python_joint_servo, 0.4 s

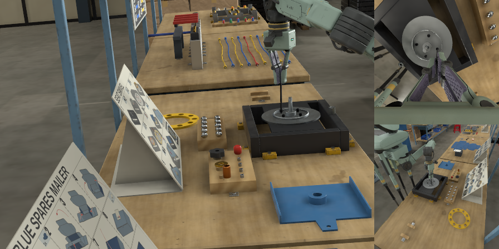R joints -60 112 64 123 57 97 -128, 562 -60 183, 0 0 -100, 83 -55 0, 4. Torso joints 617. Base. Camera 797 1758 614, 4 -96 -29, -100 -1 -9
arm.servo_j([-1.039, 1.957, 1.125, 2.155, 0.999, 1.695, -2.229])
arm.gripper.move(0.004)
torso.move(0.617)
base.move(0.000, 0.000, 0.000)

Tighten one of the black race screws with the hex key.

arm.servo_j([-1.041, 1.951, 1.135, 2.161, 1.010, 1.689, -2.227])
arm.gripper.move(0.000)
